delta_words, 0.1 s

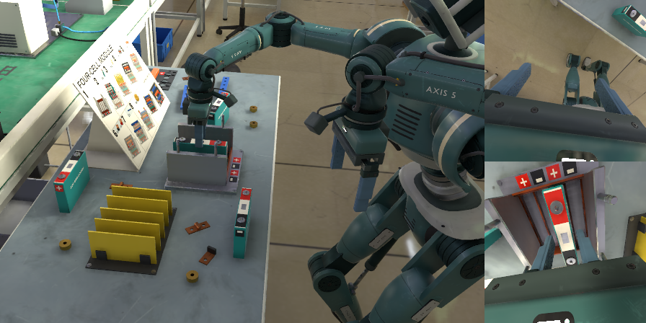R -86 706 1131, -1 100 0, -9 -1 -100, 38. L 202 494 667, 0 100 0, -17 0 99, 110. Base. Camera 824, 2 57 82, 100 -4 0

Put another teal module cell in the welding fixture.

R up 37 open 8 L right 0 B500500500
